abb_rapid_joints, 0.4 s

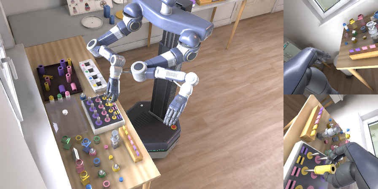R joints 29 55 -81 108 30 -77 13, 479 -22 174, 26 -21 -94, 64 77 0, 17, tips 15 32 124, 24 62 125, 7 64 125, -10 43 56, -22 42 51. L joints -25 74 91 131 -28 -104 -89, 391 350 242, 20 2 -98, -97 -10 -20, 96, tips 15 12 123, 21 -106 124, 4 -106 125, -13 -107 122, -28 -104 102. Torso joints 588. Base. Camera 1264 762 1442, -55 -39 -74, -64 77 7
T_ROB_R: MoveAbsJ [29.5,55.4,-80.9,107.9,30.2,-76.7,12.8], vmax, fine, tool0;
T_ROB_R: g_MoveTo 16.5;
T_ROB_R: Set_thumb [15.4,31.6,123.9];
T_ROB_R: Set_index [24.0,62.2,124.9];
T_ROB_R: Set_middle [6.5,64.0,125.2];
T_ROB_R: Set_ring [-9.7,43.4,55.6];
T_ROB_R: Set_little [-21.9,41.8,50.9];
T_ROB_L: MoveAbsJ [-24.7,74.2,90.9,131.5,-27.7,-104.0,-89.1], vmax, fine, tool0;
T_ROB_L: g_MoveTo 96.0;
T_ROB_L: Set_thumb [15.1,12.0,123.1];
T_ROB_L: Set_index [21.1,-105.7,124.2];
T_ROB_L: Set_middle [4.0,-106.2,125.3];
T_ROB_L: Set_ring [-12.5,-106.9,121.5];
T_ROB_L: Set_little [-28.1,-104.4,102.2];
Set_torso [588.2];
Set_base [0.0,0.0,0.0];

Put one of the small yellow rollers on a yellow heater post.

T_ROB_R: MoveAbsJ [31.7,51.2,-83.7,105.2,28.4,-72.0,11.2], vmax, fine, tool0;
T_ROB_R: g_MoveTo 1.5;
T_ROB_R: Set_thumb [15.5,42.8,120.7];
T_ROB_R: Set_index [22.5,58.2,123.7];
T_ROB_R: Set_middle [6.2,56.7,122.6];
T_ROB_R: Set_ring [-9.8,43.6,55.4];
T_ROB_R: Set_little [-21.2,41.0,51.7];
